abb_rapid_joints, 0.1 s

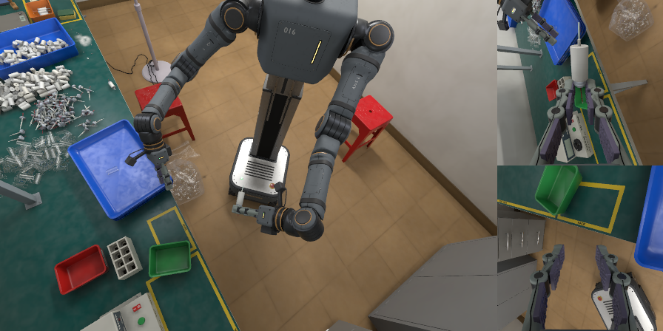R joints 7 40 96 53 -72 -141, 559 -353 228, 47 24 -85, -47 -74 -47, 44. L joints 57 -10 39 46 -97 -156, 623 -57 336, -15 -76 -63, -24 65 -72, 14. Torso joints 833. Camera 826 -48 1038, -46 -2 -89, -23 97 9
T_ROB_R: MoveAbsJ [6.9,40.0,95.7,53.4,-71.8,-140.7], vmax, fine, tool0;
T_ROB_R: g_MoveTo 43.6;
T_ROB_L: MoveAbsJ [57.4,-10.1,39.1,45.8,-96.7,-155.6], vmax, fine, tool0;
T_ROB_L: g_MoveTo 13.8;
Set_torso [833.4];

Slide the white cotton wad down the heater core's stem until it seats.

T_ROB_R: MoveAbsJ [4.4,45.1,91.4,49.3,-66.8,-139.8], vmax, fine, tool0;
T_ROB_L: MoveAbsJ [59.4,-10.5,38.3,46.4,-98.7,-134.2], vmax, fine, tool0;
T_ROB_L: g_MoveTo 8.4;
